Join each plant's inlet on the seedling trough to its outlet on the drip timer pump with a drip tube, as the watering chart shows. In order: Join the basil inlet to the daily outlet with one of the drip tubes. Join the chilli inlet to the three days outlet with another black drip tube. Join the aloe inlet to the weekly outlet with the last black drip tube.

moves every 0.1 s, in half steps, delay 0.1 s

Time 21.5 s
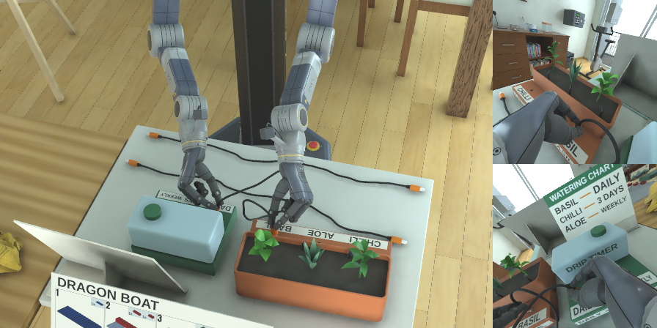C549 R465801482564550442429511431000t514539625i516557626m506544568r490542560l478540555e431778605 L500800466447569451432500573000t514464625i516446626m506456567r490459560l478459554e530771587

R500502503513500533500t501511497i502490497m500500498r500500498 Lt502488496i502512496m500499499r500500499
R500502503513502533500i502490497m500500497r500501498l500501498 L503504500500500500500t501487496i502512496m500499498r500499498l501500499
R498508501509502521500t501512496i502489496r500501498 L501510502t501485496i502512496m500499497l501500498
R498516501t500512496m500501498r500501498l500501498 L501516502r500499498l500499498
R497524502m500501498r500501498 L501522502m500500498r500499498l500499498
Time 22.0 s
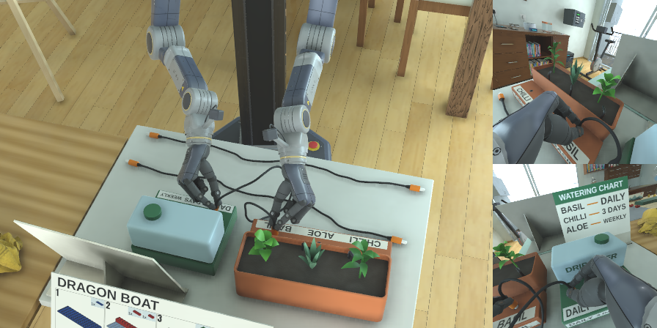C549 R465801482549569447427500432000t517539625i517556626m506544565r490542558l478541553e431776601 L501801465447569451432500573000t515465626i517448626m506455565r490458558l479459553e530771586

R498532504 L501530502r500499498
R498538504 L502534503
R499544506t497510497i501491497 L502538503
R498548507 L501542502
R493552508i500491497m500500502r500499501l501500501 L500544503
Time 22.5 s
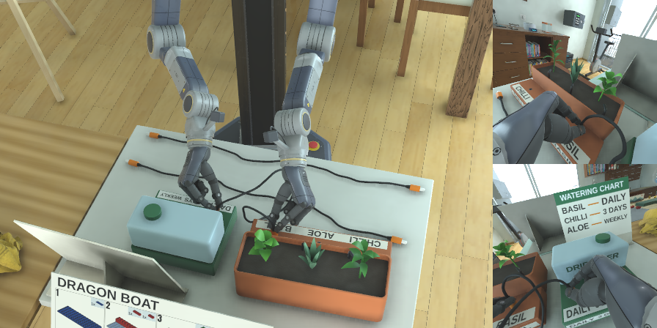C549 R465802481550567445427498431000t520539625i518556626m506545563r490543556l478542551e431776600 L501802465446567449432501573000t520465626i518448626m506455563r490457556l478458551e530770586

L501546504
hold
Lt495486496i500510497r500500501l500500501
hold
Lm500500502r500501501l501501501
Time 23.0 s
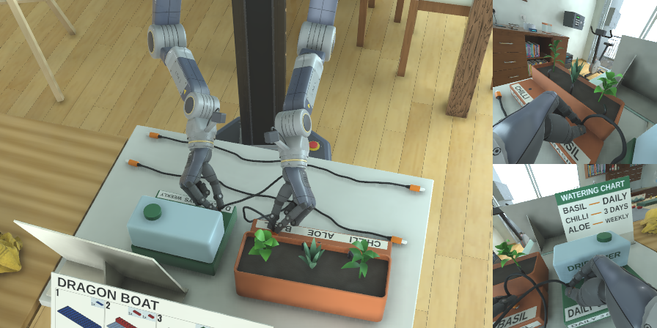C549 R466802481550566445428497431000t520539625i518556626m506545565r490542557l479542552e432776600 L501803465446566449432501573000t520465626i518448626m506455563r490457556l478458551e530770586

R490548510
R492546509 L499542506
R495526507 L500524503
R497508502 L501508502
R498502501e494494492 L500502500t497484495i502510496r500500501l500500501
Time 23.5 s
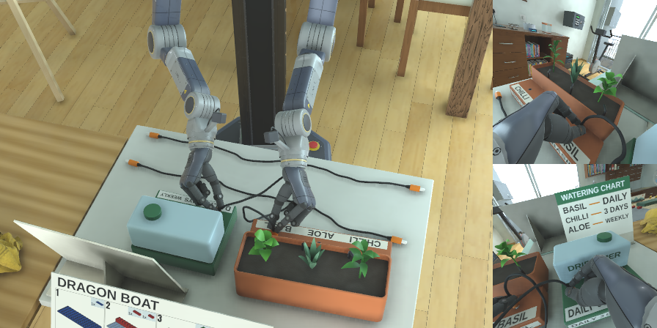C549 R466802481550567445427498431000t519540625i518556626m506545565r490542557l479542552e432776600 L501802465446567449432501573000t519465626i517449625m506455565r490458557l479459552e530770586

R498502504m500499501r500500501l500499501 L500500503t497483495i502511496m500500499r500499500l500499500
R497502505t498504498i500495498m500500502r500500502
R499502506t497495499i499503499m500500502r500500504l500499503 L500502503
Rt497489499i498509499m500498505r500499503l500499503
R500502503t498489500i499510500m500499504r500497504
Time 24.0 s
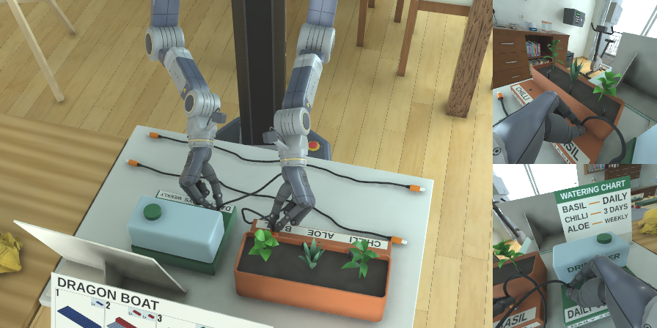C549 R465801481549569447427500432000t517538625i516557625m506545567r490542560l478540554e431776599 L501802465447569451432500573000t518465626i517449625m506455564r490457558l478458552e530770586

Rt499491500r500498504l500500502
Rt500497500i500503500m500500502r500499504l500500502
Rm500500502r500500502
Rm500500502r500501501l500500502
Rm500500502
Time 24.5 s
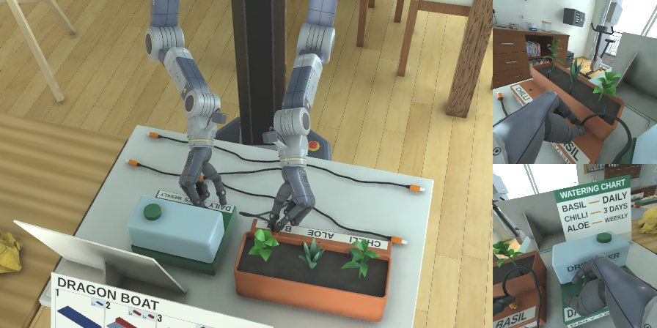C549 R465802481549570447427500432012t515527624i515566625m507543572r490540565l478540557e431776599 L501802465447569451432500573000t518465626i517449625m506455564r490457558l478458552e530770586

hold
Lt498484496m500500501r500501501l500501501
R500500503l501499501
R497502505
R492504509
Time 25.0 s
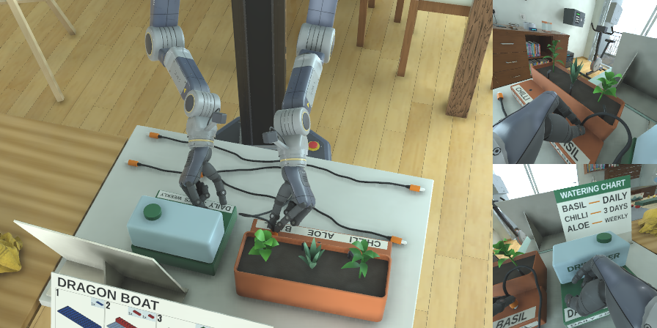C549 R465802481549570447427500432012t515528624i515566625m507543574r490541566l478540559e431776599 L501802465447569451432500573000t518465627i517450625m506455565r490458558l478459553e530770586

hold
R497502502
hold
Rt500505500i500496500
hold
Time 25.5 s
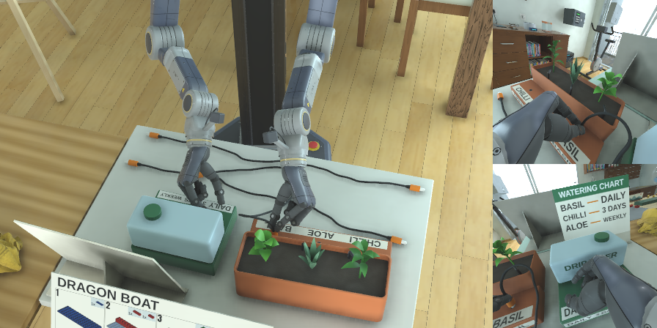C549 R464802482549570447427500432012t515528624i515566625m507543574r490541566l479539560e431776600 L501802465447569451432500573000t518465627i517450625m506455565r490458559l478459553e530770586

Ri500496500
Rt500504500i500496500
Rt500504500i500496500
Rt500504500i501496500
Rt500504500i501496500
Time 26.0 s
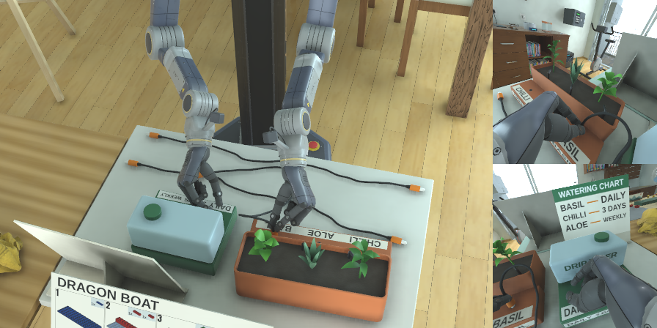C549 R464802482549570447427500432003t515534624i516560625m507543574r490541566l479539560e431776600 L501802465447569451432500573000t518465627i517451625m506455565r490458559l478459553e530770586

Rt500504500i501496500
Rt500504500i500496500
Rt500504500i500496500
Rt499504500i500496500
Rt499501500
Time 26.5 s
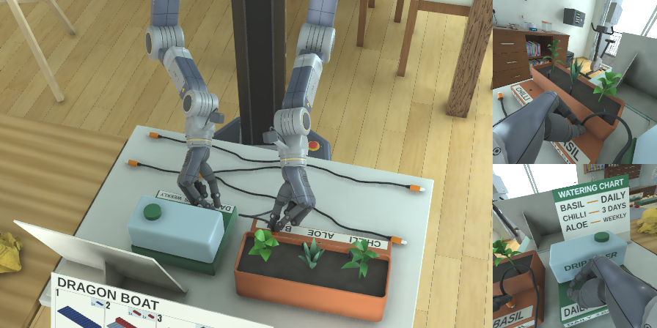C549 R464802482549570447427500432000t515540624i516555625m507543574r490541566l479539560e431776600 L501802465447569451432500573000t518465627i517451625m506455565r490458559l478459553e530770586

Rt500506498i501494498m500500499r500500499l500500499
R501502502t501510497i502491497m500500497r500500497l500500497
R501506502t501506498i501495498l501500497
R500508503i500496499m500500497r500500497
R498510504m500500497r500500497l500501498
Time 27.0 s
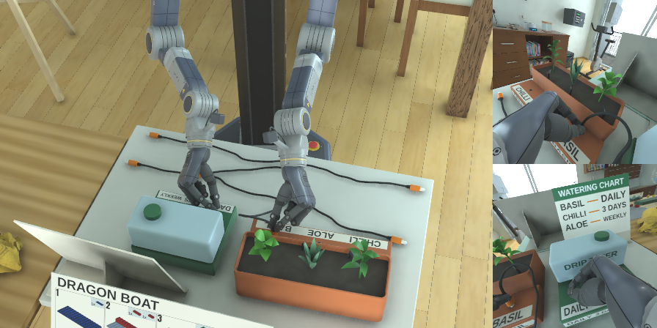C549 R464803482549570447427500432000t515542624i517553626m507543571r490540563l479539557e431776600 L501802465447569451432500573000t518465627i517451625m506455565r490458559l478459553e530770586

R498514504t500504499r500501498
R498514504
R498512504i501496498
R498512504
R498510504
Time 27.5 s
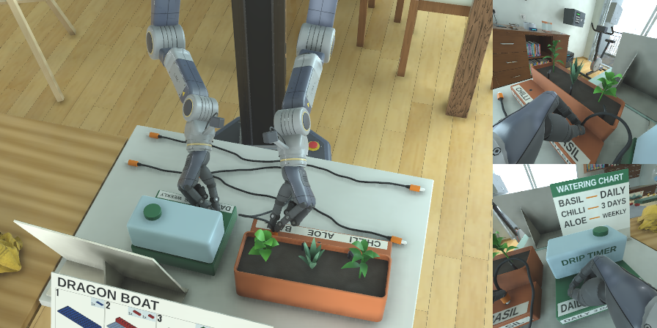C549 R464807483549570447427500432000t515542625i516553625m507543568r490541561l479540555e431777602 L501802465447569451432500573000t518465627i517451625m506455565r490458559l478459553e530770586

R501506504i501496499
hold
R501500502
Rt500503498
hold
Ri500496499
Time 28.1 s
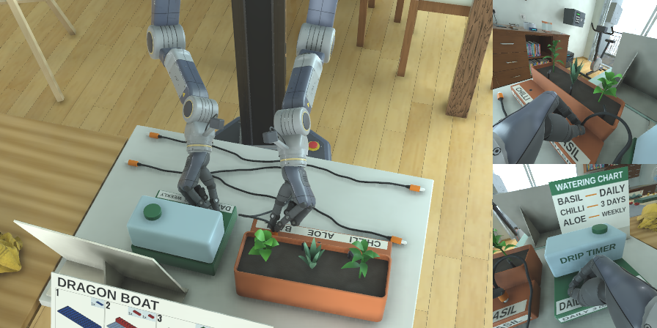C549 R464808483549570447427500432000t515542624i517553626m507543568r490541561l479540555e431777602 L501802465447569451432500573000t518465627i517451625m506455565r490458559l478459553e530770586

hold
L501502504
L501500504
L501498502t498487496i501506498m500501501
L500498500t497497498i499495501m500501504r500500502l501500502
L500496500t497507498i498484501m500500506r500503504l501503504
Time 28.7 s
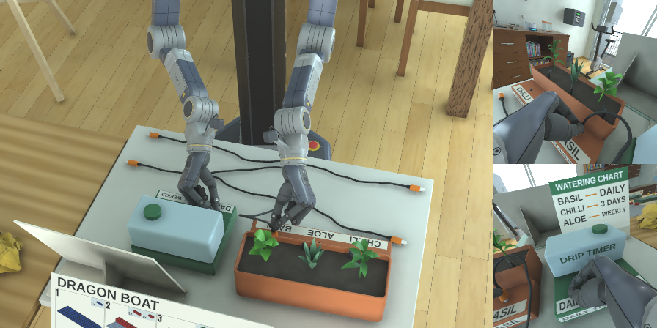C549 R464808483549570447427500432000t515542624i516553626m507543568r490541561l479540555e431777602 L501802465447569451432500573000t518462626i518453624m506456566r490458559l478459553e530770586

Ri501497499 Lt497510498i497480501m500500506r500502507l501502504
Lt498510499m500500505r500501505
Lt499507500i499492500m500500502l500500502
Lt500502500m500500502
hold
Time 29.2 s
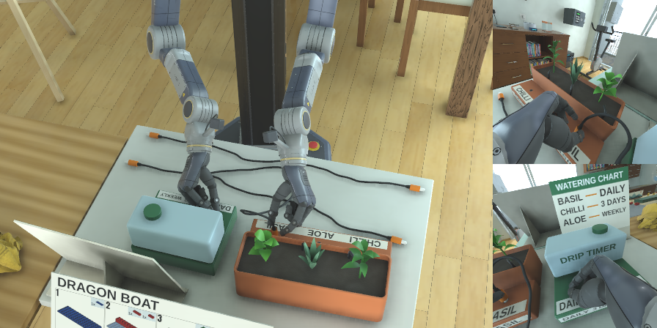C549 R464808483549570447427500432000t515541624i517553626m507543568r490541561l479540555e431777602 L501801465447569451432500573012t515472624i515434625m506456574r490460565l479461558e530770586

Ll500499501
L497500502
L492500499
L492498499
L496498501
hold
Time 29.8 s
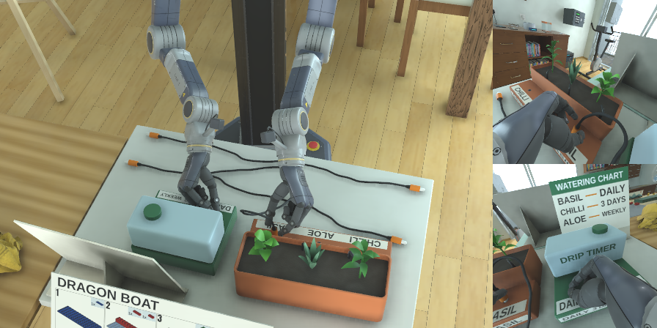C549 R464808483549570447427500432000t515541624i517553626m507543568r490541561l479540555e431777602 L500801464447569451432500573013t515473624i515434625m506456575r490460566l478461559e529770585

Rt500503499
Lt500496500i500504500
Li500505500
Lt500496500i500505500
Lt500496500i501505500
Lt500496500i501505500
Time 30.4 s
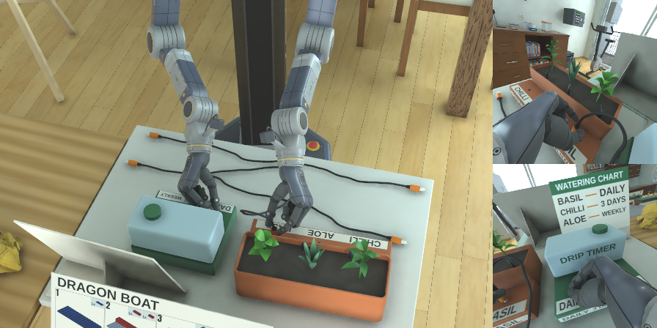C549 R464808483549570447427500432000t515541624i517553626m507543568r490541561l479540555e431777602 L500801464447569451432500573007t515469624i515438626m506456575r490460566l478461559e529770586

Lt500496500i501505500
Lt500496500i500505500
Lt500496500i500505500
Lt500499500
Lt500496499i501505498m500500499
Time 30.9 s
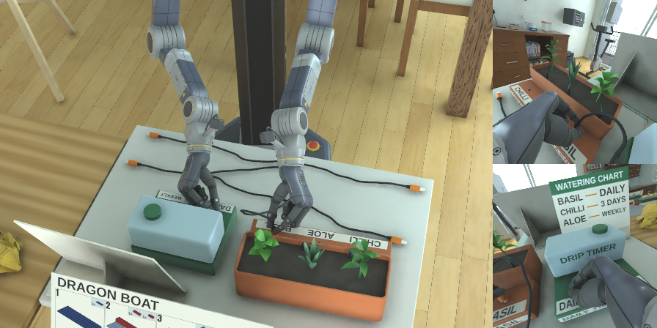C549 R464808483549570447427500432000t515541624i517553626m507543568r490541561l479540555e431777602 L500801464447569451432500573000t515465625i516444626m506456575r490460566l478461559e529770586

Lt501491497i502509496m500500497r500500497l500500497
Ll501500497
Lt501490497i502510497m500500497r500500497
L504500505i501510497m500500497r500500497l501499498
L506502508m500500497l501500498
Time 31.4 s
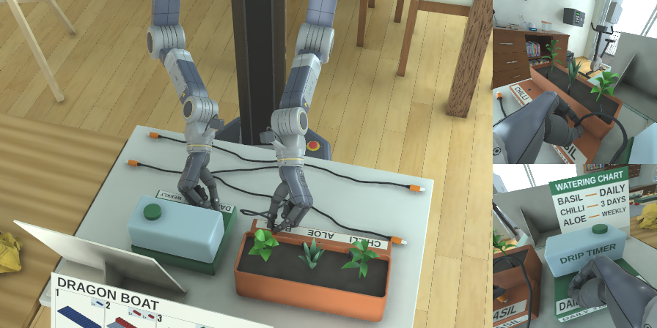C549 R464808483549570447427500432000t515541624i517553626m507543568r490541561l479540555e431777602 L500802464447569451432500573000t515464624i517445626m506456572r490460563l479461557e529770586

L506508508m500500497r500500497l500500498
Ri500498499 L505514506m500500497r500500497l500500498
L502520506
L502526506t500490497m500500497r500499498l500499498
R500500500 L502530506
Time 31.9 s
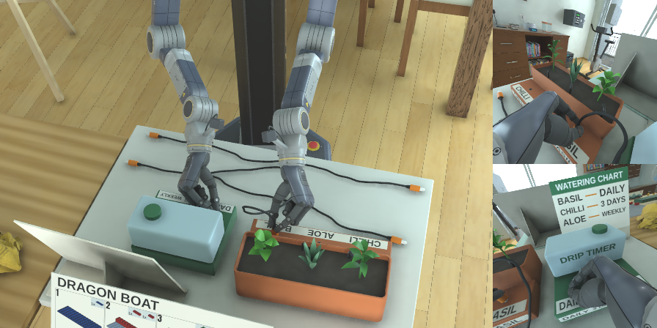C549 R464808483549570447427500432000t515541624i517553626m507543568r490541561l479540555e431777602 L500802465447568450432500573000t516464624i516446626m506456567r491460559l479460553e530771587

L503536508m500500497r499499498l500499498
L503540508
L503542508
L503542510m500499499r500498499l500499499
Ri501497499
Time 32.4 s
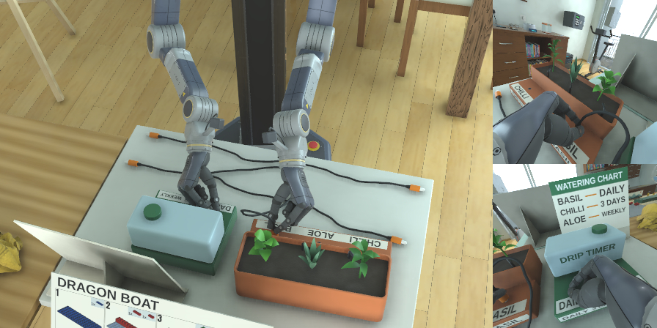C549 R464808483549570447427500432000t515541624i517553626m507543568r490541561l479540555e431777602 L500803465446567449432501573000t518464625i517446626m506456564r490459556l478459551e530770587

hold
hold
Ri500497499 L505542513
L508542514
L508544514
L505546513
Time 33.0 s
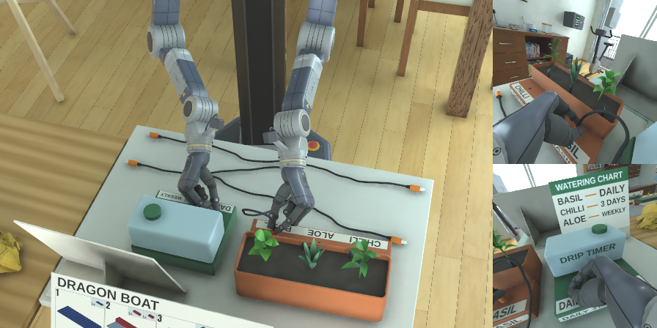C549 R464808483549570447427500432000t515541624i517553625m507543568r490541561l479540555e431777602 L501803465446567449432501573000t518464625i517446626m506455563r490457556l478458550e530771587

Lt497491497i501508497m500500501r500500501l500501501
hold
hold
L502522506m500501502r500500501l501500501
L500504503
L500498503
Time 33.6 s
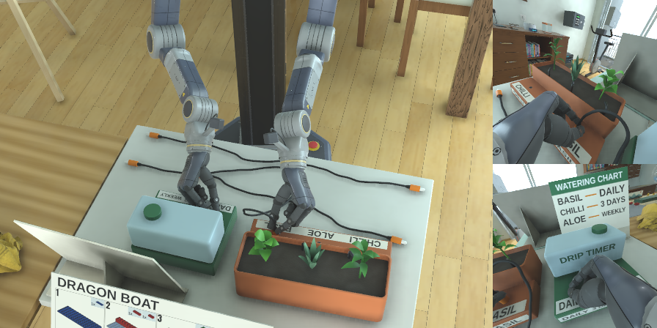C549 R464808483549570447427500432000t515541624i517553625m507543568r490541561l479540555e431777602 L501804465446567449432501573000t518465624i517446625m506455564r490457557l478459552e530771587

L500494503t498490497i501509497
Rt501507498i501493498m500501499r499500499l500500499 L501494504t499494498i501504498m500500502r500501502l501500501
Rt501508497m500500497r499501498l500501498 Lt499502500i500495500m500502504r500500504l501502503
Rt500504499i500497499m500500497r500501497 Lt499507500i499489500m500501507r500501504l501502506
Rt500503499i500498499m500500499r500501499 Lt498508500i498489500m500500506l500502505
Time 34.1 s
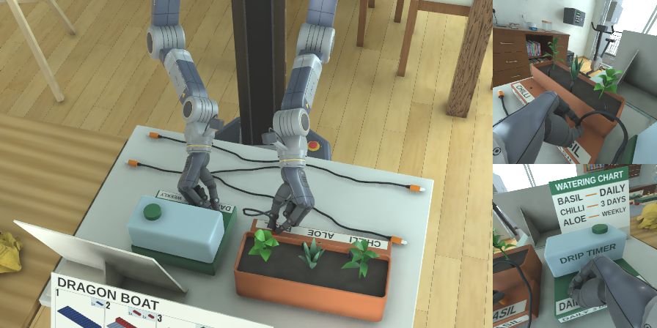C549 R464808483549570448427500432000t515542624i517552625m507544567r490541560l478540554e431777602 L501803466447569451432500573000t516465624i517444625m506456567r490458559l479459553e530771587

Rl501500500 Lr500500502
Rm500500502r500499501l501499501 Li499497500m500500502r500500502l500500502
Rr500499501 Lt500501500m500500501
Rt500502499 L501498502r500500502
Rr500500501
Ri501498499 L502496503r500501501
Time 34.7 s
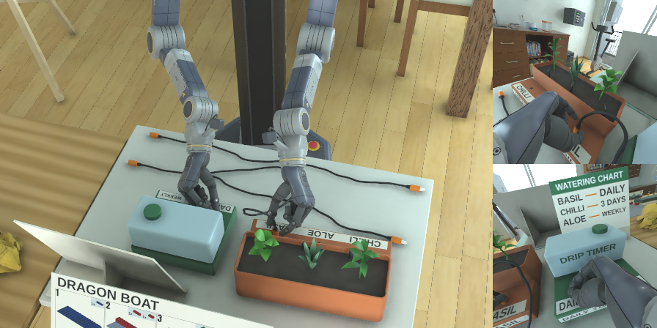C549 R464808483549570447427500432000t515542624i517553625m507544568r490541560l479540554e431777602 L501803466447569451432500573012t515473624i515434626m507457574r490458564l479461559e530771587

R498496504 L504494505r500501501
R498490507 L508492507
R493480511500500503500 L513486513
R491472515501498504500 L516478518
R492468519502496509500t500498500i500502500m500500502r500500502l500500501 L518470519
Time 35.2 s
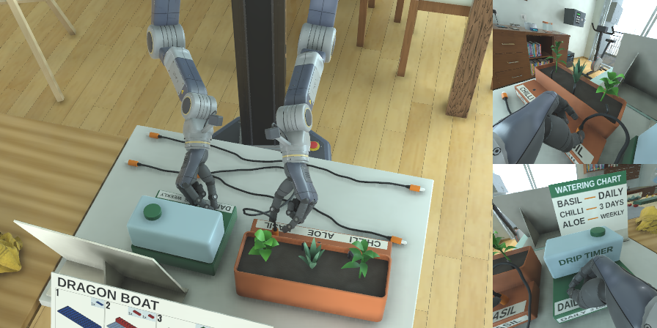C549 R462806484548570448427499432000t515542623i517554625m507544568r490541560l479540554e431777603 L503801467447569451432500573012t515473624i515434626m507457574r490459565l479461559e531772588

R492468522505492516500t500490501i499509501m500500505r500499503l500499504 L516464518498502501500
R497474525508488527500t500485501i498514501m500500506r500498504 L514468515
R499484528510486533500l500499504 L510474513500504500500
R501496530511484537500i499506500r500500502l500500502 L509486511498504501500
R502504529512484539500 L507494509
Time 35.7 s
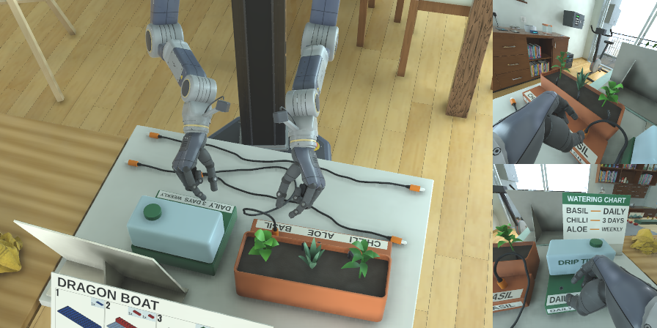C549 R461800491536583457435489425013t515528624i516567626m507544574r490539565l478539559e430778605 L507793471446569452433500575012t515473624i515434626m507457574r490459565l479461559e533774592

R502504529514484540500r500501501 L505496509498502501500
R502502529514482540500i499500500e492496486 L503496508
R504500528514482540500t500501500e492494486 L502494506500502500500
R502498529514482540500t500501500e496494485 L502490506
R505500529514482540500 L501488504500502500500
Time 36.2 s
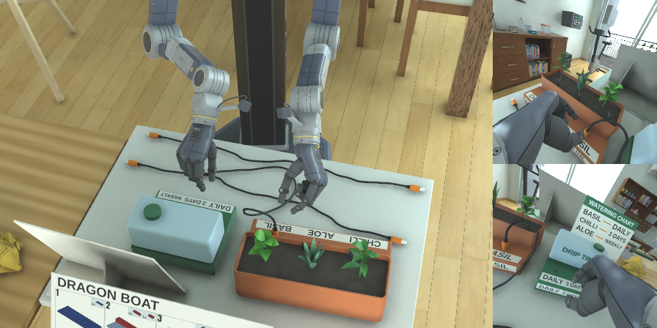C549 R460801499507596472455478413014t515527624i515567626m507544574r490540566l478539560e429777603 L508792473444568452435500576012t515473624i515434626m507457574r490459565l479461559e534775593

R503502530514482540500 L499488506
R505504532514482540500 L501488507
R505508532515482542500 L501490507503500500500
R505510532515482542500 L501490507
R502512532514484540500 L501490507
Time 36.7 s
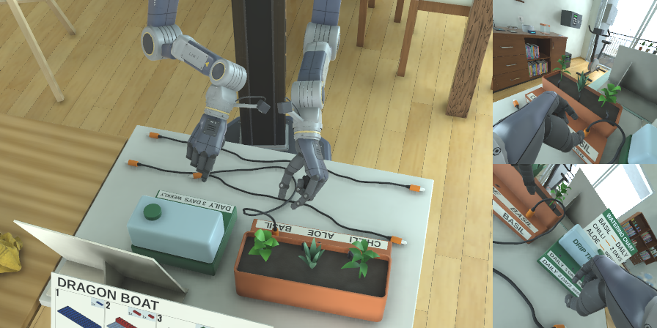C549 R460803508473595484480478404013t515527624i515567626m507544574r490540566l478539560e429776601 L508789474444569453435499576012t515473624i515434626m507457574r490459565l479461559e534775594

R502512532514484537500 L501492507500498500500
R503512533515484539500 L501492507
R503514533515484539500 L499492508500498497500
R502514532514484537500e499498493 L499492508500498497500
R501518527512486531500e498498497 L499490508500496500500
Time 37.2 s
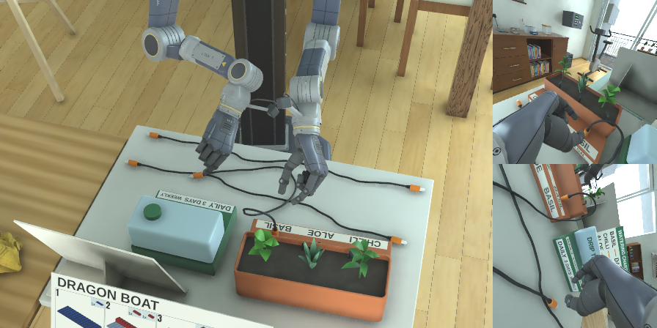C549 R459806517442581489502489401013t515527624i515567626m507544574r490540566l478539560e430776600 L508787476446569453434499575012t515473624i515434626m507457574r490459565l479461559e534775594

R499522521510488525500 L501492507500496500500
R500520516506492518500 L501492507
R499514511504496512500 L499494506499498498500
R499506506
R500502503
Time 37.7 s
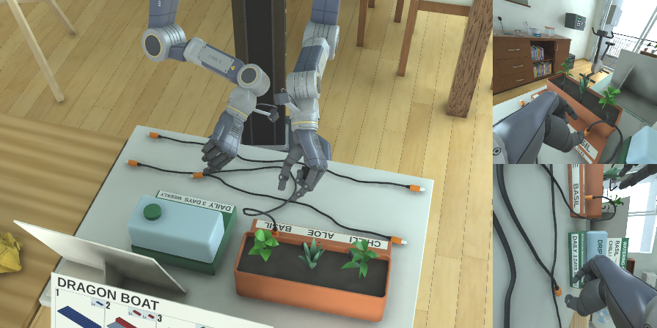C549 R459810521428569489512497401013t515527624i515567626m507544574r490540566l478539560e430776601 L508785477447569451432500573012t515473624i515434626m507457574r490459565l479461559e534775595

L500500503
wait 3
R498504501
R496512501503500500500
R493520501
R492524499504500499500
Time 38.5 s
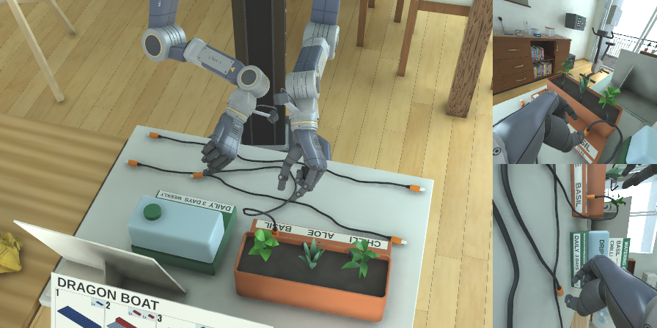C549 R458812521428569490512498401013t515527624i515567626m507544574r490540566l478539560e430776601 L508786477447569451432500573012t515473624i515434626m507457574r490459565l479461559e534775595

R494526502
R498524501
R500518503
R500510500
hold
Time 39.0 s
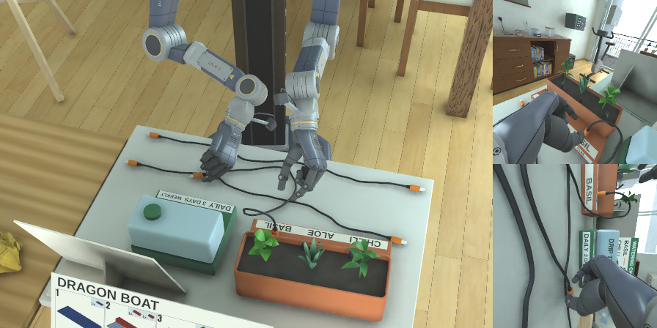C549 R457818521429569492511500401013t515527624i515567626m507544574r490540566l478539560e431777602 L508786477447569451432500573012t515473624i515434626m507457574r490459565l479461559e534775595

R501500502
hold
Rt500505500i501494500
hold
Rt500505500i501493500
Rt500504500i501494500
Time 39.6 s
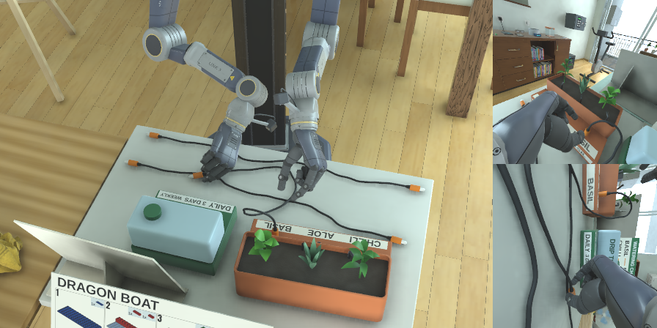C549 R457819520429570492512500401007t515531624i516562626m507544574r490540566l478539560e431777601 L508786477447569451432500573012t515473624i515434626m507457574r490459565l479461559e534775595

Rt500504500i501494500
Rt500504500i501493500
Rt500505500i500493499
Rt500501500i500497499
Rt500506498i501491497
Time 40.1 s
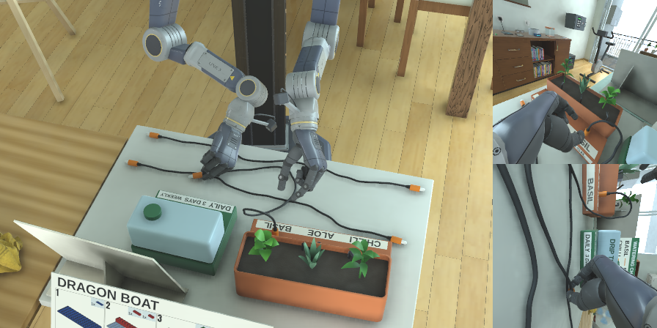C549 R457819520429570492512500401000t515535625i516555627m507544574r490540566l478539560e431777601 L508786477447569451432500573012t515473624i515434626m507457574r490459565l479461559e534775595

Rt501511497i502487496m500500497r500500497l501500497
Rt501511497
Rm500500497r500500497
Rt501512496m500500497r500500497l501501497
Ri502489496m500500497
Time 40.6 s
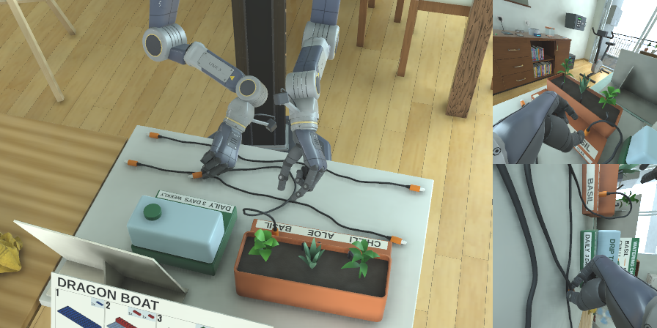C549 R457819520429570492512500401000t515535625i516553626m507544571r490540562l479539557e431777601 L508786477447569451432500573012t515473624i515434626m507457574r490459565l479461559e534775595

Rm500500497r500500497
R498496501m500500497r500500497l500500498
R498492501
R500484503t501511497m500500497r500501498l500500498
R500472503
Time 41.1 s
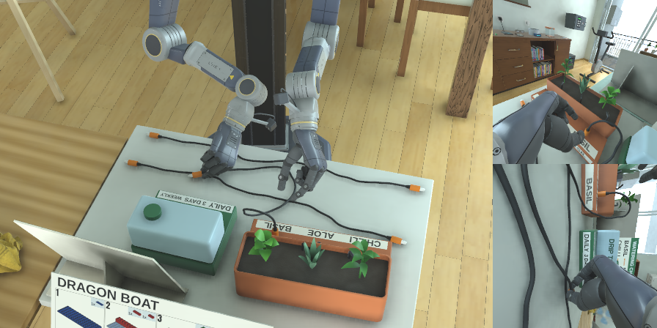C549 R457818520429570492512500401000t515536625i516553626m507544566r491540558l479540553e431777602 L508786477447569451432500573012t515473624i515434626m507457574r490459565l479461559e534775595

R500458500498502497500 L501498502
R499446496495506494500m500501498r499501499l500501499 L501498502500500503500
R500444490490510487500 L504498502
R500450484487516480500 L506498501498502501500
R500462480482520474500r500501499l500501499 L506498501497502502500
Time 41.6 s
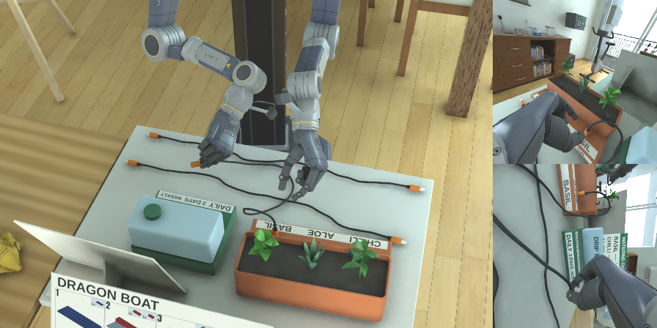C549 R457806519434574491506494400000t515535625i516553626m507545563r490542557l479541552e430776600 L508785477446569451432499573012t515473624i515434626m507457574r490459565l479461559e534776595

R502476476478524469500e499494486 L506498501498502504500
R502484476479526466500e500494487
R500488477479526466500e502498493 L504496502498502501500
R501488479476526466500e503500495 L506498501497502502500
R501486479477526467500 L506498501498502504500
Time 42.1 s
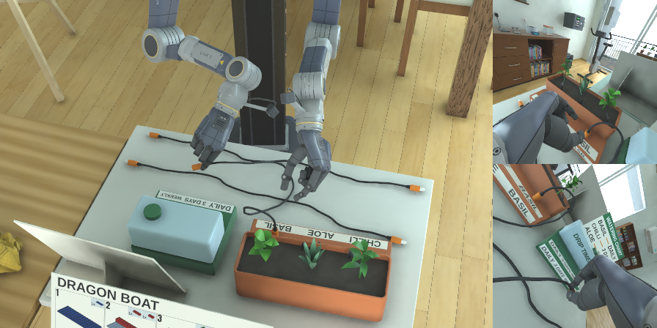C549 R458801512457589488478477405000t515535625i517553626m507545563r490542556l478542551e431775598 L510785477444567451434499575012t515473624i515434626m507457574r490459565l479461559e535776596

R501484479479526466500 L503498500500502503500
R501484479479524466500 L501498502
R502486480480524468500 L501498502501502502500
R504486479480524468500 L500498503
R506486478479524466500
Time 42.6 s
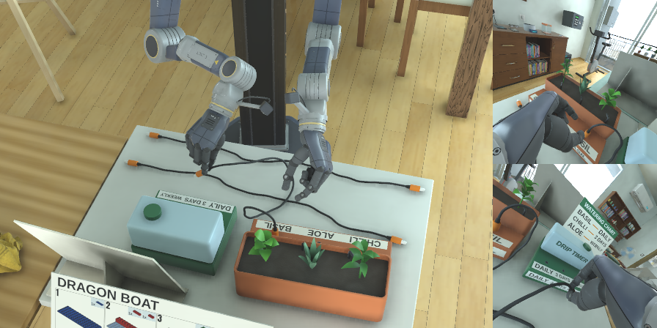C549 R460798505482596476448471420000t515535625i517553626m507545563r490542556l478542551e432775597 L510785476442566452435497576012t515473624i515434626m507457574r490459565l479461559e536776596

R504486476479524466500 L498498504
R505484474479524466500 L498498504501498502500
R505482471476524466500 L495500504503498500500
R505480468476524466500 L494500502502498499500
R506480465477522464500 L495500504500498497500
